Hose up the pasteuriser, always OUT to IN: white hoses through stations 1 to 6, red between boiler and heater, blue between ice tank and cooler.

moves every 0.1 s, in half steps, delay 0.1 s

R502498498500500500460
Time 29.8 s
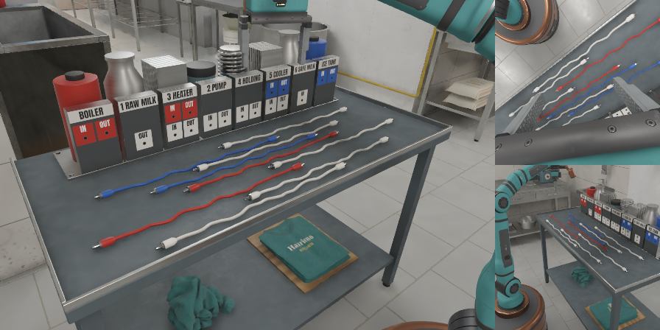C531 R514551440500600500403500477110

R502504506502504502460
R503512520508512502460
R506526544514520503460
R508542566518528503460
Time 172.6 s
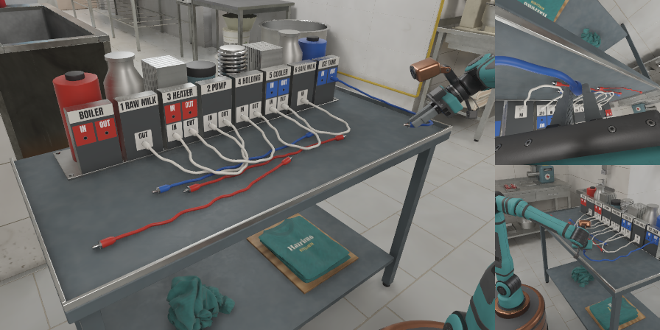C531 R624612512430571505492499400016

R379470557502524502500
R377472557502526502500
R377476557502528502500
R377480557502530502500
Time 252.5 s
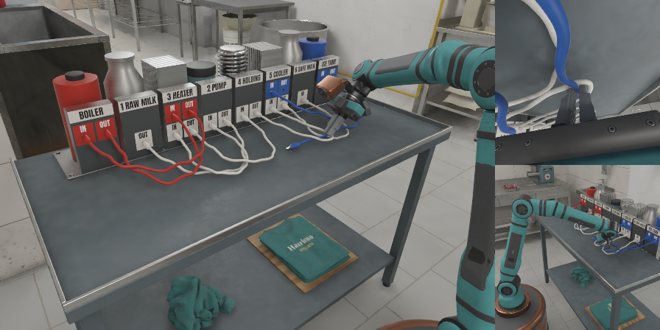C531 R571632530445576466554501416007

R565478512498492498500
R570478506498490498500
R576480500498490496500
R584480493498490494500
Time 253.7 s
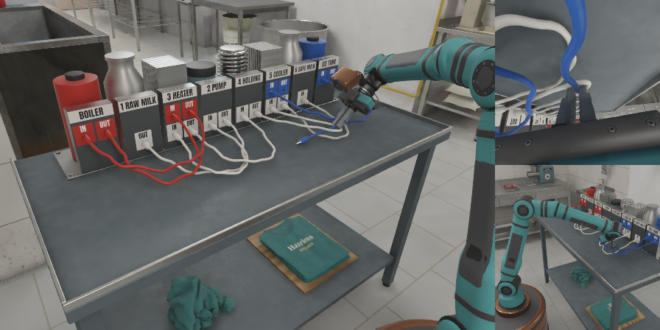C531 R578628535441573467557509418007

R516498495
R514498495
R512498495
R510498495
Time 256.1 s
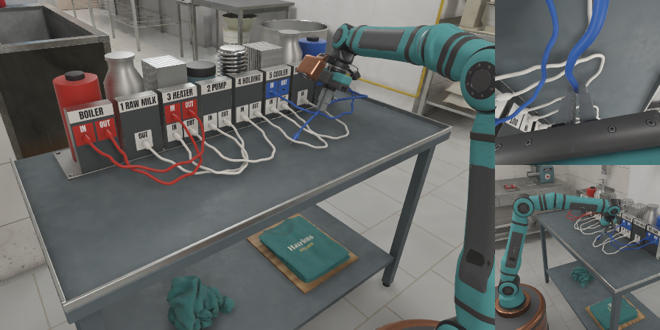C531 R562613537473595482559502419007

R488458505522500467500
R488458507520502467500
R488458507520502469500
R488458507520502469500
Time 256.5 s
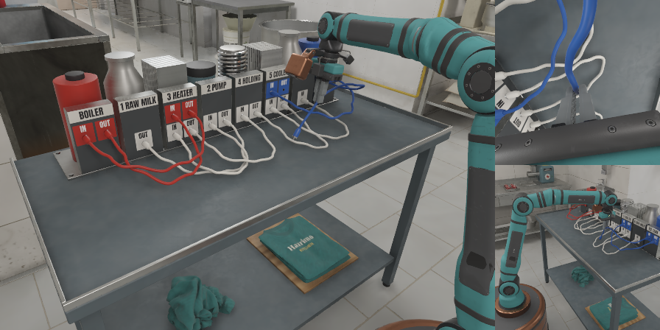C531 R559606538493600495559500419007

R490458505520500469500
R490458505518502469500
R490458505518502471500
R490458507517502475500
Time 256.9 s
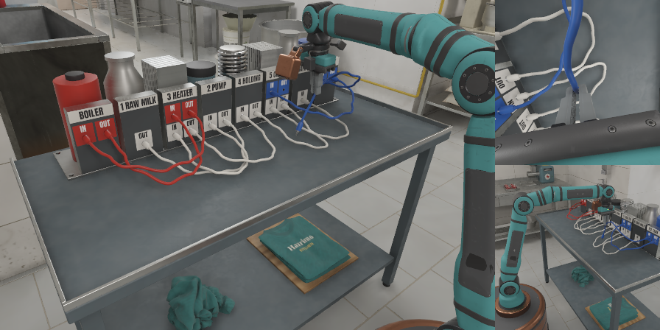C531 R557599539512599507558499418007

R490458507515500477500
R490458505513500479500
R494466502509500483500
hold
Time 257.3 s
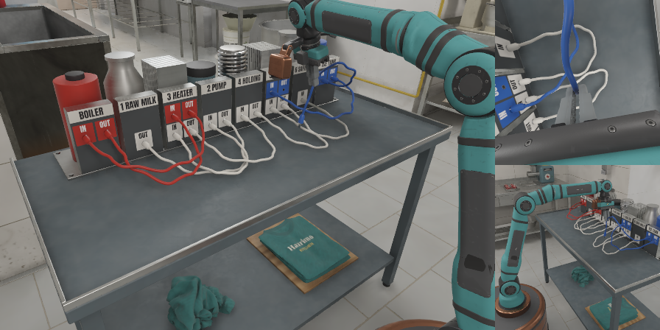C531 R555592541525596515557498418007

hold
R504496500502500500500
hold
hold
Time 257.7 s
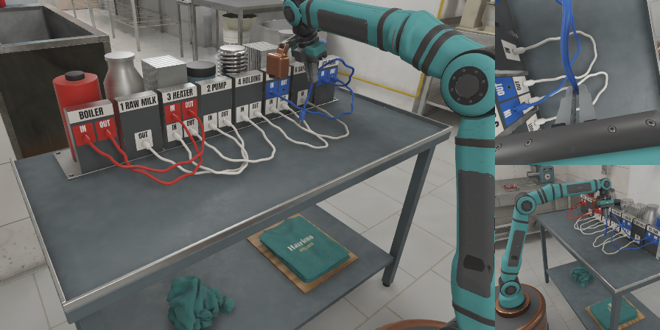C531 R555591541527595517557498418007

R502498498
hold
hold
R504498498
hold
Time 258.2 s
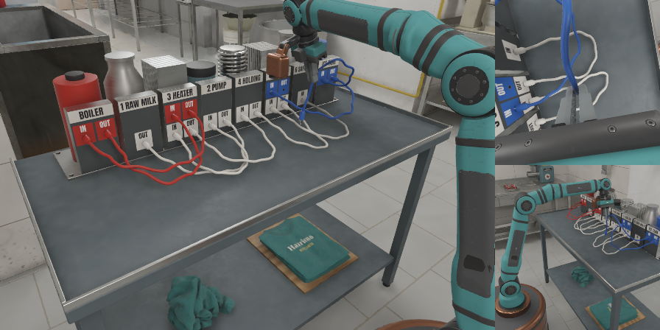C531 R555591541527595517557498418007

hold
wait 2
R517498487496500504500
R533500476493498510500
R548500463489498517500
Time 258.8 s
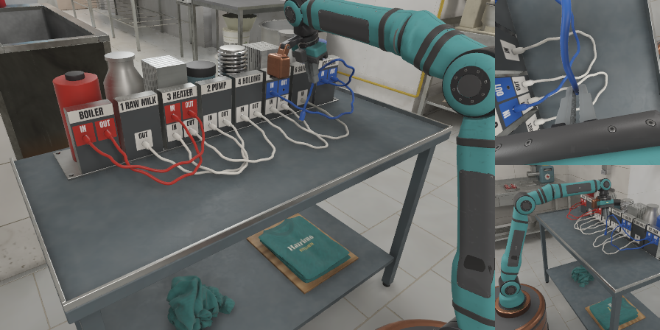C531 R557591539525596515557498418007

R556500457485496521500
R560504455481496525500
R561504453478496529500
R562508455476496531500
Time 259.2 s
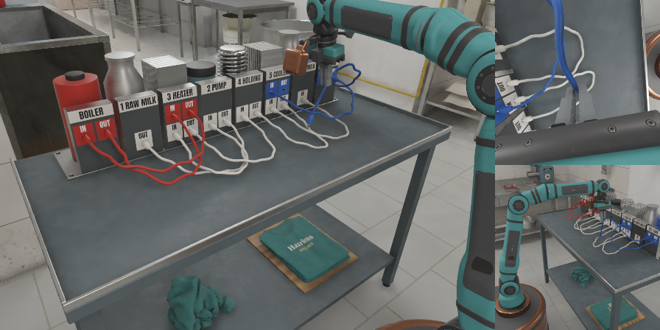C531 R567592532511599505560498420007

R562512459476496533500
R560520467474494533500
R559530473474494533500
R559538479472494534500
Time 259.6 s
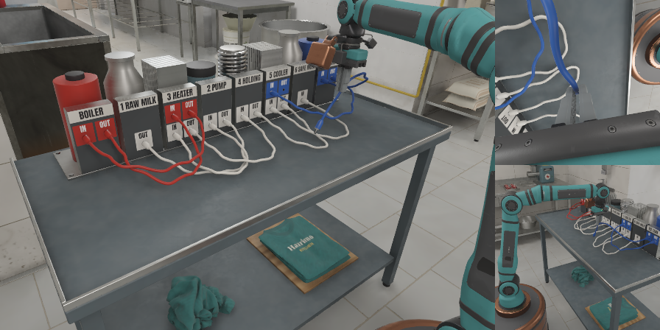C531 R577596526490599490563498422007

R559542481472496534500
R559544483472496532500
R557546485472494532500
R555548489474494530500
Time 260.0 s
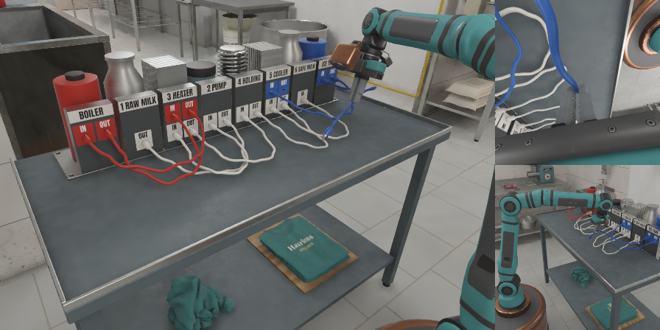C531 R587604523471592473565498424007

R554548493474494530500
R550550499475496525500
R548552503477496523500
R543556512481496519500
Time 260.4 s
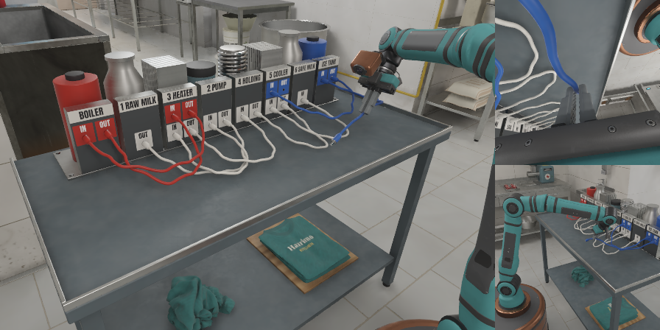C531 R596613522458581458568498427007

R541556518485498517500
R537558522489498511500
R537558524
R537558526
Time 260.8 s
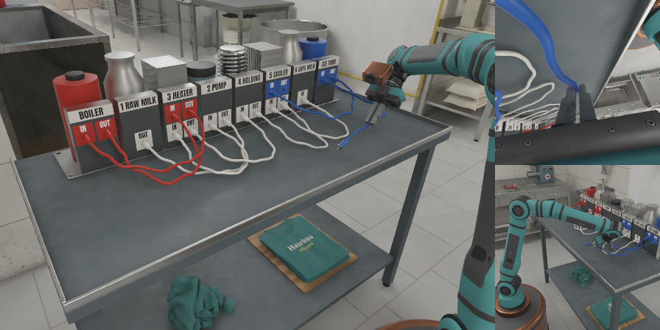C531 R603624526452573452569498428007

R537556526
R536556528
R532552528
R525546525
